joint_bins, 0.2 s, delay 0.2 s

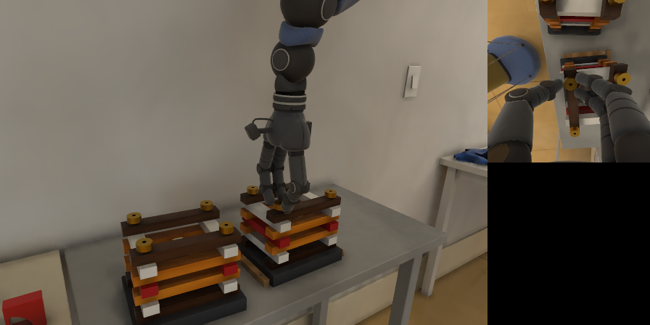R joints 125 32 -127 127 -59 13 -156, 613 -141 182, 1 1 -100, 91 -42 1, 20, tips 0 -21 176, 15 21 178, -15 21 178. Torso joints 632. Base. Camera 261 379 456, 63 -72 -31, -75 -66 2

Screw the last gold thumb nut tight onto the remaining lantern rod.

126 131 131 128 126 127 186 0 128 134 125 128 124 126 128 124 126 127 128 128 128
